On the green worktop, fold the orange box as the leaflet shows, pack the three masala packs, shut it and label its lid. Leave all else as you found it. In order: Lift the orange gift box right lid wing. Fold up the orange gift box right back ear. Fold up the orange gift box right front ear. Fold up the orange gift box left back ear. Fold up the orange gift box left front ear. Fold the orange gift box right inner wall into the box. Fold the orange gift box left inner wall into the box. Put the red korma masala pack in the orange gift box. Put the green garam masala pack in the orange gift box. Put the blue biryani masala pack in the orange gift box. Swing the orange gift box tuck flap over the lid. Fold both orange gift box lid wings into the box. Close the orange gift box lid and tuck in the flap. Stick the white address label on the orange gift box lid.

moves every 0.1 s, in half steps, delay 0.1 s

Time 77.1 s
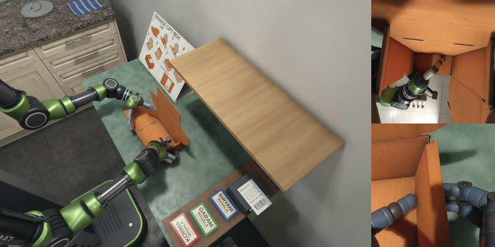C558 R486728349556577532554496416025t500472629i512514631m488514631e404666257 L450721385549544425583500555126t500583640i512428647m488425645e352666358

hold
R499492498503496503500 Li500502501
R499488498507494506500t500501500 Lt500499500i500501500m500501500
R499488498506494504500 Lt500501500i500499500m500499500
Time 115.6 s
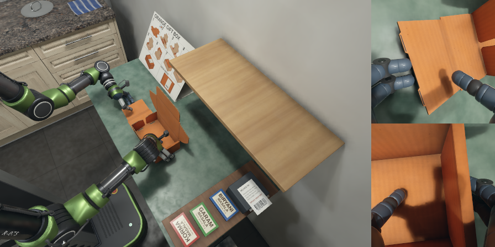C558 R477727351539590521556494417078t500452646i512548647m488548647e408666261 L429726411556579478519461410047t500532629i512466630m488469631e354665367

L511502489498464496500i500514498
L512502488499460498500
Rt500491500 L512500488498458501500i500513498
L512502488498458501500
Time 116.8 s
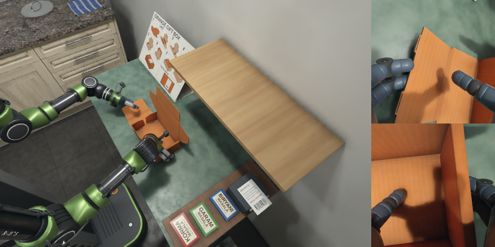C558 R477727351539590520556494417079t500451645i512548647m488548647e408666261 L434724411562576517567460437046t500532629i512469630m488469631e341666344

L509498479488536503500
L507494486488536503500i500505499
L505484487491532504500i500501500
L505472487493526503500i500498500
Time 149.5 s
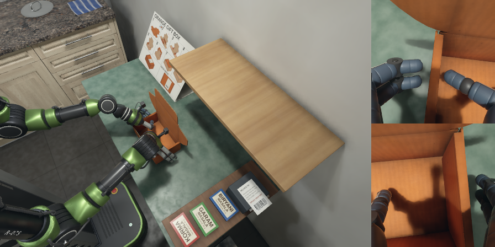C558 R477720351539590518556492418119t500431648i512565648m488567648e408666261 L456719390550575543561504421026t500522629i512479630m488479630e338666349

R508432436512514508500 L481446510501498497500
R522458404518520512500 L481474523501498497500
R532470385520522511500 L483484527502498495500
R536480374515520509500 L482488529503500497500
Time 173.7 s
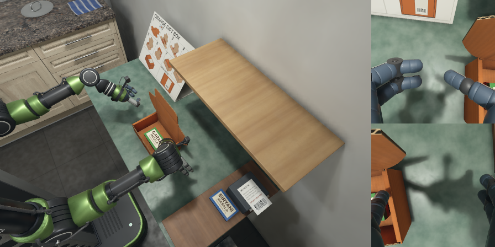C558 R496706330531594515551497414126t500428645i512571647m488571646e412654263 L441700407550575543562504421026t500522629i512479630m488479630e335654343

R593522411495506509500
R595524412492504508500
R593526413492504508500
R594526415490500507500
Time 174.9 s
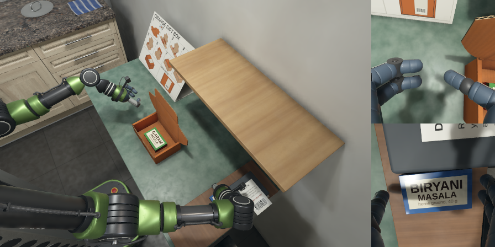C558 R540721292517598509558498418126t500428645i512571647m488571646e457640265 L442700407550575544562505421026t500522629i512479630m488479630e335654343

hold
hold
hold
hold
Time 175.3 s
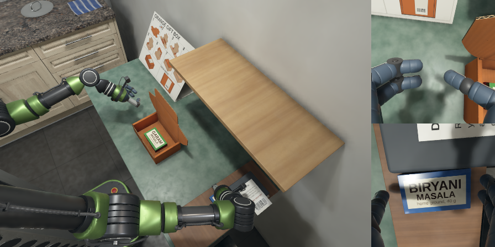C558 R540720292517598510558498418126t500428645i512571647m488571646e458640265 L441700407550575544562505421026t500522629i512479630m488479630e335654343

R500502496
R501506491
R501518491
R498526494
R497522499
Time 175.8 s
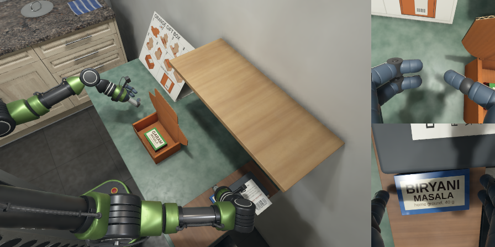C558 R541721291517598510558498418126t500428645i512571647m488571646e459639264 L442700407550575544562505421026t500522629i512479630m488479630e335654343

hold
hold
hold
hold
R497498499
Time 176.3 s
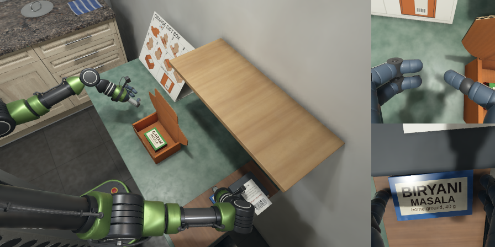C558 R541725291517598510558498418126t500428645i512571647m488571646e461638264 L442700407550575544562505421026t500522629i512479630m488479630e335654343

Rt500504500i500496500m500495500
Rt500512500i500488500m500488500
Rt500512500m500488500
Rt500504500i500501500m500499500
Rt500505501i500497501m500496501
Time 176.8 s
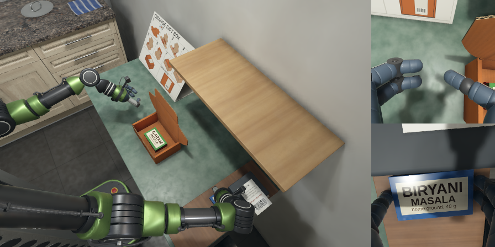C558 R541725291517598510558498418111t500435646i512563647m488563647e461638264 L442700407550575544562505421026t500522629i512479630m488479630e335654343

Rt500512502i500491502m500491502
Rt500516502i500486502m500486502
Ri500489501
Rt500516501i500487501m500485501
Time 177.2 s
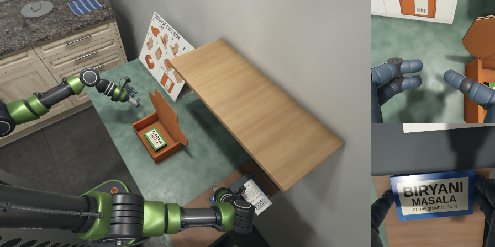C558 R541725291517598510558498418104t500440646i512561647m488561647e461638264 L442700407550575544562505421026t500522629i512479630m488479630e335654343

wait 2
R498490501
R496478500
R497452499
R497434499
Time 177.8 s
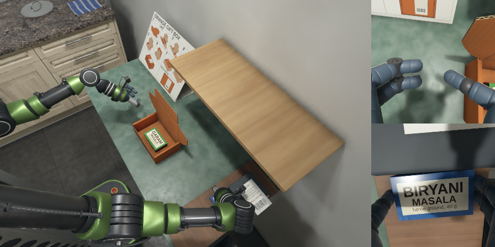C558 R541724291517598510558498418104t500440646i512561647m488561647e460639264 L442700407550575544562505421026t500522629i512479630m488479630e335654343

R498444501
hold
hold
hold
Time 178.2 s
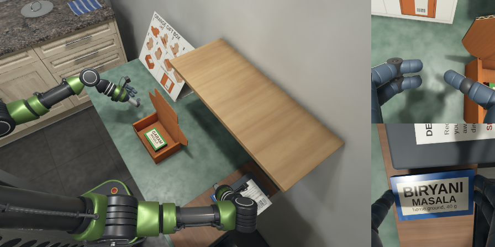C558 R540715291517598510558498418104t500440646i512561647m488561647e457641264 L441700407550575544562505421026t500522629i512479630m488479630e335654343

hold
R464488528499506503500
R427480559500512504500
R398476582500514504500
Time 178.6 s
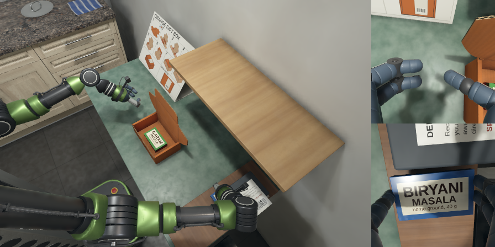C558 R540715292517598509557498418104t500440646i512561647m488561647e456641264 L442700407550575544562505421026t500522629i512479630m488479630e335654343

R391474587500514504500
R389474588499514503500
R392474589500512500500
R394476588500508496500
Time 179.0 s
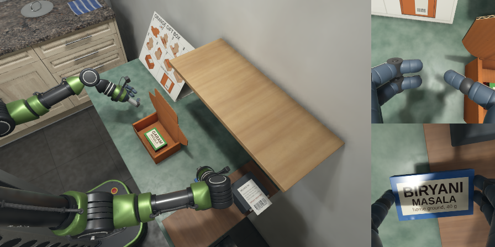C558 R522711306515599507550499413104t500440646i512561647m488561647e438649267 L441700407550575544562505422026t500522629i512479630m488479630e335654343

R394476588501504493500
R395478590502498490500
R395478590503494486500
R396480594504488483500
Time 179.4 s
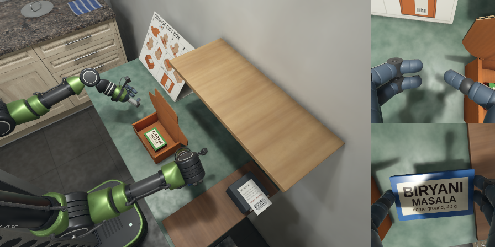C558 R503707322519598506546497411104t500440646i512561647m488561647e422653267 L442700407550575544562505422026t500522629i512479630m488479630e335654343

R399482595504486483500
R402488598505482485500
R405494599505480485500
R408504602504478490500
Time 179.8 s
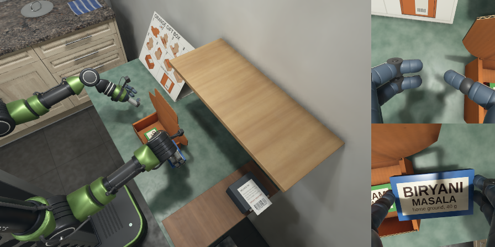C558 R485704339528595509553493415104t500440646i512561647m488560647e412654264 L441700407550575544562505422026t500522629i512479630m488479630e335654343

R415514603503480492500
R427532594500486500500
R438548580499492509500
R458560555498500516500
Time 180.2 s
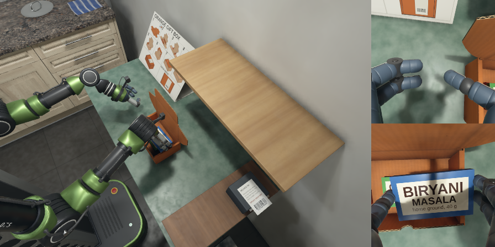C558 R470706357532594514562490422104t500440646i512561647m488560647e412654266 L441700407550575544562505422026t500522629i512479630m488479630e335654343

R477562533498506520500
R493556514498512520500
R499546503497512519500
R501528497
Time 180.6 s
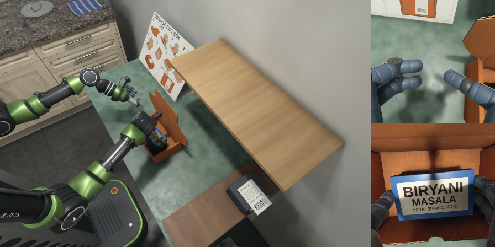C558 R465716365524596511561494421104t500440646i512561647m488560647e416653273 L441700407550575544562504421026t500522629i512479630m488479630e335654343

R500514496500504506500
R499502498
hold
hold
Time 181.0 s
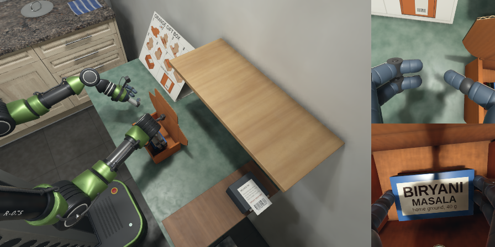C558 R465721365517598510558498418104t500440646i512561647m488560647e417653274 L441700407550575544562504421026t500522629i512479630m488479630e335654343

Rt500508501i500494501m500493501
Rt500499500i500499500m500499500
Rt500498500i500501500m500501500
Rt500498500i500503500m500503500
Rt500497500i500504500m500504500
Rt500493500i500507500m500507500
Ri500505500m500505500
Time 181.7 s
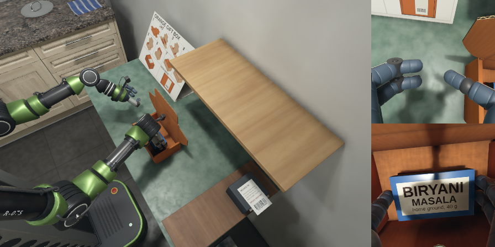C558 R465721365517598510558498418112t500435645i512565647m488565646e417653274 L441700407550575544562504421026t500522629i512479630m488479630e335654343

Ri500502500
hold
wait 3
R499486498
R499462498
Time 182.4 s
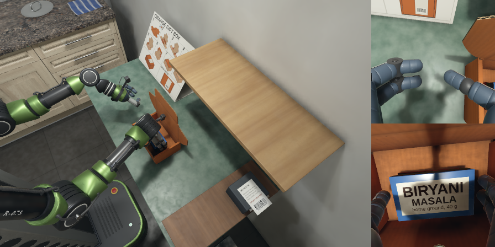C558 R465721365517598510558498418122t500430645i512568647m488569646e417653274 L441700407550575544562504421026t500522629i512479630m488479630e335654343

R499432498
R499402498i500501500
R497408497
R497440497
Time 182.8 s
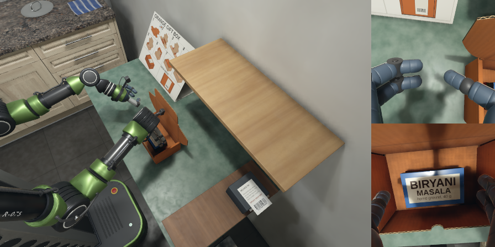C558 R465708365517598510558498418122t500430645i512569647m488569646e417653273 L441700407550575544562504421026t500522629i512479630m488479630e335654343

hold
hold
hold
hold
R499498498
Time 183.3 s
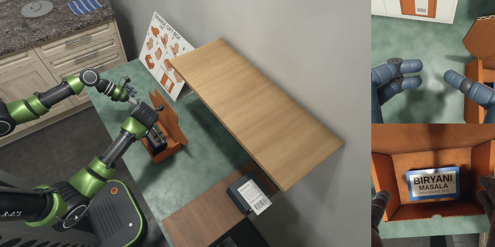C558 R464703365517598510558498418122t500430645i512570647m488569646e417653273 L441700407550575544562504421026t500522629i512479630m488479630e335654343

hold
hold
R501498497
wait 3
R493482490508510510500t500505500i500496500m500495500 L498498490497504499500
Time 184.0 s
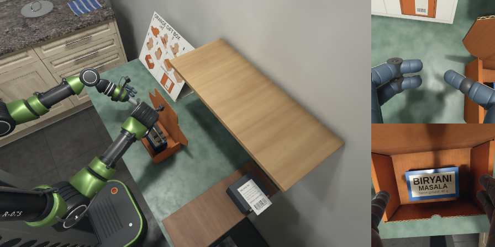C558 R465703365517598510558498418122t500430645i512570647m488569646e417653273 L441700407550575544562504421026t500522629i512479630m488479630e335654343

R491466480515520520500t500513500i500488500m500487500 L494496481497506497500
R491452473520526526500t500513500m500487500 L494494474494506496500
R495448474522528527500t500512500i500489500m500488500 L492494471494506496500
R498446475523528529500t500512500i500489500m500487500 L493494473494506496500
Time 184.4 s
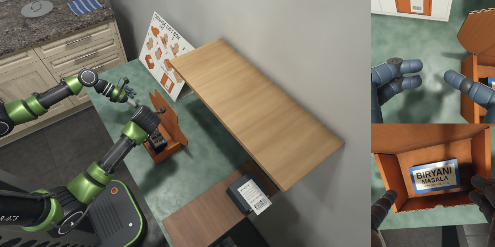C558 R464698363509598515549509413101t500441645i512560647m488558646e415654270 L441700405552575541560502420026t500522629i512479630m488479630e334653342

R504444479521528530500t500513499i500489500m500487499 L493494473494508496500
R509442481521526530500t500512494i500489498m500487494 L493494473493508494500
R513440484521526530500t500513488i500489493m500487488 L494494470493508494500
R517440484521526530500t500513486i500488488m500488486 L494494470493508494500
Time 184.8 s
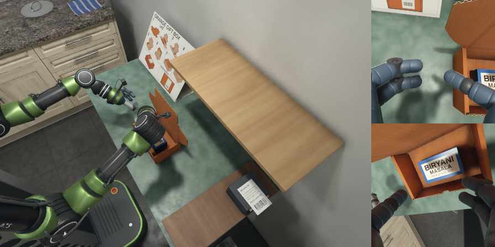C558 R464687359494595530528531409068t500457642i512545646m488541643e413654266 L440699399556575535556497417026t500522629i512479630m488479630e332653340

R522440484520526531500t500512490i500488486m500489490 L493494468494508496500
R526442485520526531500t500511494i500489490m500490495 L491494469492508497500
R529440486520526531500t500510498i500489495m500490498 L491494469492510497500
R531442485522526532500t500506499i500490498m500494499 L492494471491508495500
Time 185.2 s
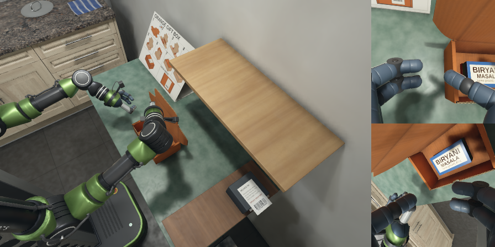C558 R468677357482588543506545411039t500472630i512530631m488527631e413654265 L439698394560575529551492415026t500522629i512479630m488479630e330652339

R532442484522526532500t500504500i500495500m500496500 L493494473493508494500
R536444483522526532500t500501500i500499500m500499500 L492496475494506496500
R536444483521526530500t500504498i500499499m500497499 L492496475494506496500
R537446480521526530500t500501500i500498500m500499500 L491494473494506496500
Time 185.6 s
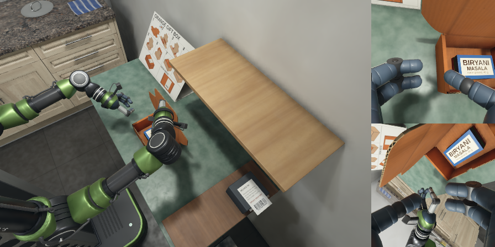C558 R474666354473577558482555419028t500477629i512523631m488522631e414654264 L438697389563575523547487413026t500522629i512479630m488479630e328652337

R538446477522524532500t500502499i500498499m500499499 L492494475496506495500
R538450477522524532500t500499501i500498500m500500501 L493494477497504497500
R536454476522524532500 L493496479497504497500
R532458478524524531500 L494496481
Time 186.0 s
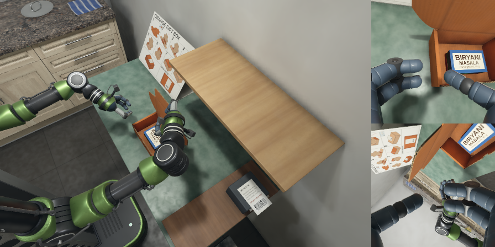C558 R481657351470563572459559431025t500479629i512521630m488521630e415654264 L437696385565574519544483412026t500522629i512479630m488479630e326651336

R530462479524524531500 L493496483498502496500
R526468480522522532500 L493496483498502496500
R523472482521520530500 L493496483498504494500
R513482486516514522500
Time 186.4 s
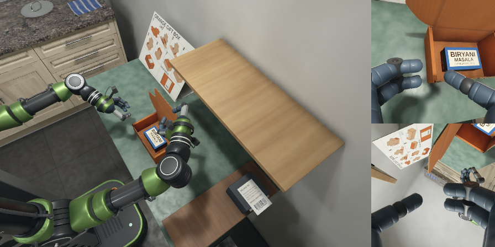C558 R487650348470546584439558446025t500478629i512521630m488521631e414654263 L436695382567573517543482411026t500522629i512479630m488479630e324651335

hold
L497498497500500500500
L497498499
hold
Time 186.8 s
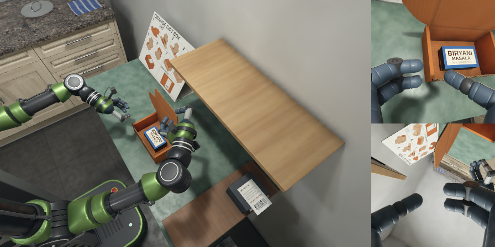C558 R489648347471539587432556452025t500478629i512521630m488521631e413654262 L436695381568572516541481411026t500522629i512479630m488479630e324650334

hold
R497498499
L497498497
R496498500 L496498495
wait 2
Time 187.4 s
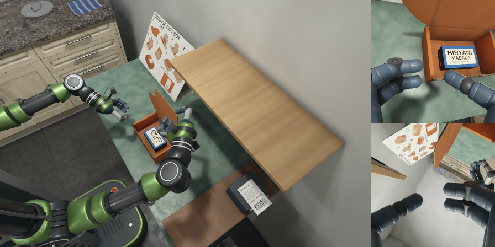C558 R488648347471539587432556452025t500478629i512521630m488521631e413654262 L436695380568572516542481411026t500522629i512479630m488479630e323650334

hold
R498500501
R497510499e503510501 L497510499e500510500
R497526499e503528501 L497526499e500528500
R497542499e500544500 L497544499e500544500
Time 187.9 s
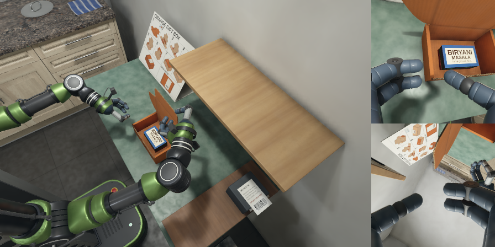C558 R488649347471539587432556452025t500478629i512521630m488521631e413655262 L436696380568572516541481411026t500522629i512479630m488479630e323650334

R497550499e500552500 L498550501e500552500
R497548499e503552501 L498548501e500552500
R497538499e503542501 L498536501e500542500
hold
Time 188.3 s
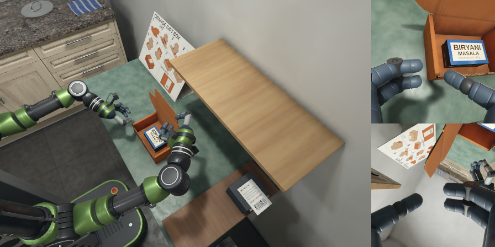C558 R488658347471539587432556452025t500478629i512521630m488521631e413663262 L436705380568572516542481411026t500522629i512479630m488479630e323659334

hold
hold
hold
L499502498
L499500498
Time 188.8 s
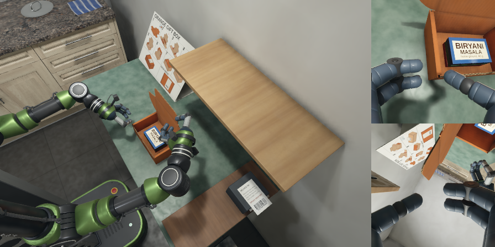C558 R488660347471539587432556452025t500478629i512521630m488521631e413666262 L435706380568572516542481411026t500522629i512479630m488479630e323662334

hold
hold
R498498501501500502500 L497494499
R494502516501500508500 L500470494496498495500
R491504534503502516500 L505442491492494490500
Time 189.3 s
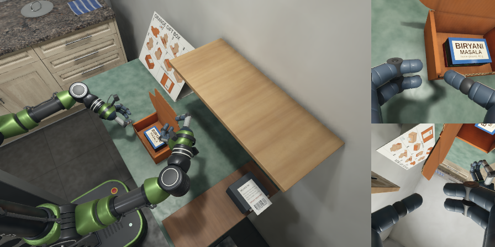C558 R488660347471539587432556452025t500478629i512521630m488521631e413666262 L436706380568572516541481411026t500522629i512479630m488479630e323662334

R487508551503502523500 L521428489489494483500
R485510558506504524500 L538438493491494478500
R485512563507504521500 L552478506504494483500
R483516563505502517500 L557526522517490493500
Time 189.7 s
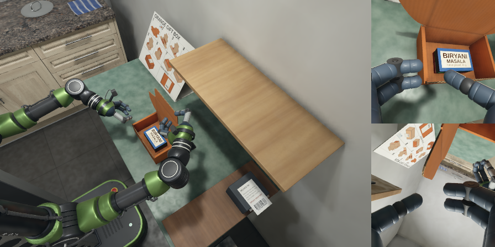C558 R487661355467534588426548454025t500478629i512521630m488521631e414666263 L439696379573567514542472414026t500522629i512479630m488479630e322661334

R484520559501502508500 L550568531522484506500
R484524550495500498500 L537590530519482514500
R484526539493500488500 L520594516513492516500
R485524532492498482500 L507590501506504515500
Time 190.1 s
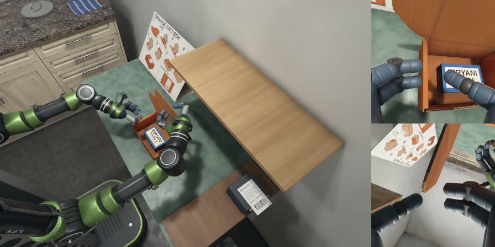C558 R484664365466531589422544455025t500478629i512521630m488521631e415666265 L448704384571565527549481415026t500522629i512479630m488479630e326663340

R484524524495496478500 L500576496494516511500
R485520517497494477500 L498558494485520506500
R490514508497496484500 L497534497486516504500
hold
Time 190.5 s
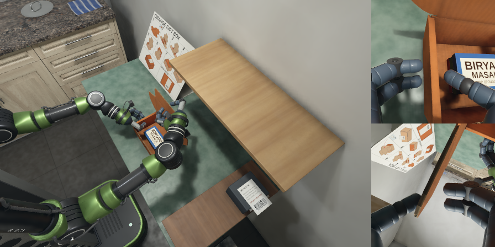C558 R482669370468538587429551452025t500478629i512521630m488521631e415666265 L449719384567571522545484412026t500522629i512479630m488479630e332665343

hold
R497500499
hold
Rt500504500i500496500m500495499 Lt500496500i500504500m500504500
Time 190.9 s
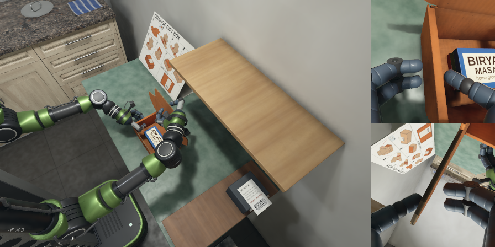C558 R481670371469540586431553451025t500478629i512521630m488521631e415666265 L449721384567572517542481411026t500522629i512479630m488479630e333665344

Rt500505500 Lt500495500i500505500
Rt500505500i500496501m500495500 Lt500495500m500504500
Rt500505500i500496500m500495500 Lt500495500i500505500m500504500
Rt500505500i500495500m500495500 Lt500495500i500505500m500504500
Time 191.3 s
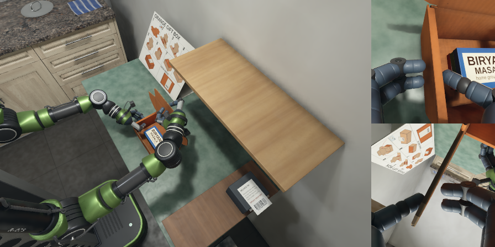C558 R481670371469540586431553451018t500482629i512518630m488517630e415666265 L449721384567572517542481411019t500518629i512482630m488482630e333665344

Rt500505500i500495500m500495500 Lt500495500i500505500m500504500
Rt500501500i500500501m500495500 Lt500495500i500505500m500504500
Rt500499500i500500499m500495500 Lt500499500i500499500m500504500
Ri500500499m500495500 Lt500501500i500500499m500505501
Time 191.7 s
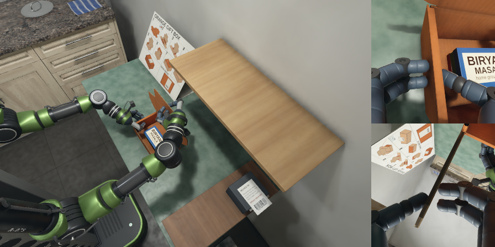C558 R481670371469540586431553451009t500486630i512515631m488511631e415666265 L449721384567572517542481411009t500513630i512487631m488487630e333665344

Rm500495500 Lt500496498i500503498m500502499
Rt500503498i500498499m500500499 Lt500492495i500506497m500504497
Rt500507496i500495498m500498498 Lt500489493i500507497m500505496
Rt500510495i500493497m500497497 Lt500491494
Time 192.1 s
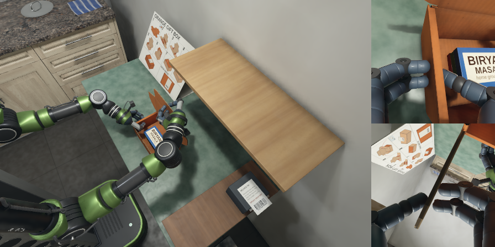C558 R481670371469540586431553451008t500485630i512515630m488506630e415666266 L449721384567572517542481411007t500512630i512488630m488488631e333665344

Rt500509495i500492496m500496497 Lm500506497
R497498497501500497500t500507496i500491496
R494498496502500495500m500497498
R491498493506500493500
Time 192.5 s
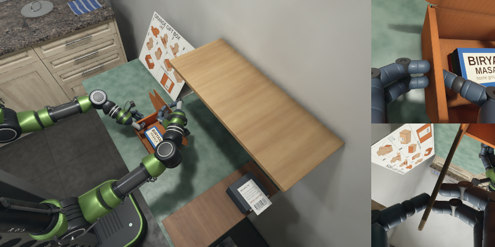C558 R481670371469540586431553451003t500489628i512515630m488505628e415666265 L449721384567572517543481411007t500512629i512488630m488488630e333665344

R487500490509500490500i500491496m500497499
R486502488512500486500
R484504487512500482500
R481508486515500479500
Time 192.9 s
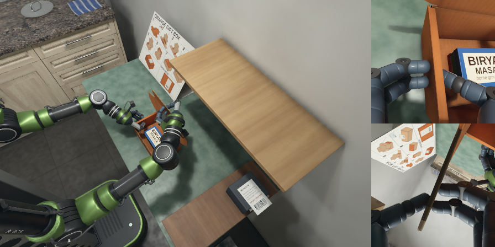C558 R480670370471538588434558453003t500489628i512514630m488504628e413666264 L449721384567572517543482411007t500512629i512488630m488488630e333665344

R475514482519500473500
R473522481524500468500
R475526482526500463500
R481530486528500462500
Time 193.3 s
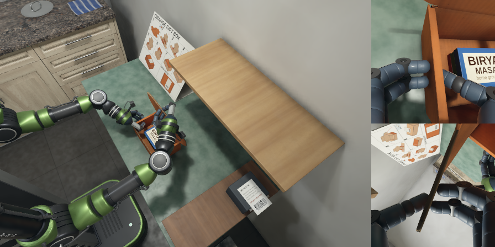C558 R476672367476533591444572459002t500488628i512513630m488503628e408666260 L449721384567572517543482411007t500512629i512488630m488488630e334665344

R486528488528500462500
R487530490528500462500i500495498
R489530489528500462500
R490530491528500462500i500498499
